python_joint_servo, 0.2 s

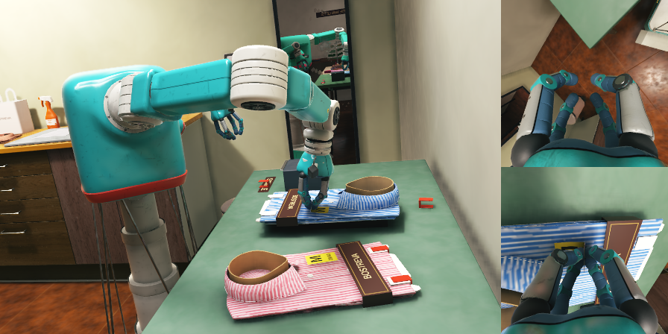R joints 73 79 -88 112 100 -70 -59, 372 -345 914, -16 10 -98, -21 97 13, 0, tips 0 -6 123, 6 0 123, 0 6 123, -7 0 123. L joints 43 63 -37 138 -118 98 -51, 383 260 990, 36 -2 -93, -51 -84 -18, 28, tips 0 21 123, 21 0 123, 0 -21 123, -21 0 123. Torso joints 478. Base. Camera -56 -1265 1302, 29 92 -27, 93 -33 -13
right.servo_j([1.273, 1.384, -1.539, 1.961, 1.740, -1.215, -1.026])
right.gripper.move(0.000)
right.move_thumb(0.000, -0.006, 0.123)
right.move_index(0.006, 0.000, 0.123)
right.move_middle(0.000, 0.006, 0.123)
right.move_ring(-0.007, 0.000, 0.123)
left.servo_j([0.757, 1.102, -0.649, 2.415, -2.058, 1.713, -0.885])
left.gripper.move(0.028)
left.move_thumb(0.000, 0.021, 0.123)
left.move_index(0.021, 0.000, 0.123)
left.move_middle(0.000, -0.021, 0.123)
left.move_ring(-0.021, 0.000, 0.123)
torso.move(0.478)
base.move(0.000, 0.000, 0.000)

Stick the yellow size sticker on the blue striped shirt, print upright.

right.servo_j([1.266, 1.376, -1.541, 1.953, 1.735, -1.206, -1.010])
right.move_thumb(0.000, 0.016, 0.107)
right.move_index(-0.025, 0.000, 0.098)
right.move_middle(0.000, -0.025, 0.098)
right.move_ring(0.022, 0.000, 0.099)
left.move_thumb(0.000, 0.020, 0.123)
left.move_middle(0.000, -0.022, 0.123)
left.move_ring(-0.021, 0.000, 0.124)
